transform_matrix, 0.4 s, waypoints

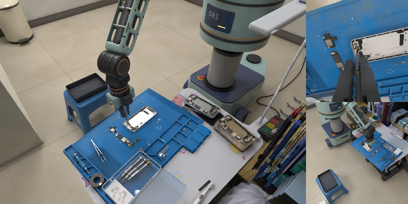R 704 52 479, 0 9 -100, -100 -10 -1, 10. Camera 945 521 1083, -44 -55 -71, -77 63 -1
matrix: 0.097 -0.995 -0.003 0.704 -0.991 -0.097 0.094 0.052 -0.094 -0.006 -0.996 0.479; gripper: 0.010

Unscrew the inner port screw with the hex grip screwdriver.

matrix: 0.660 -0.748 -0.064 0.706 -0.745 -0.663 0.068 0.052 -0.093 0.003 -0.996 0.476; gripper: 0.000
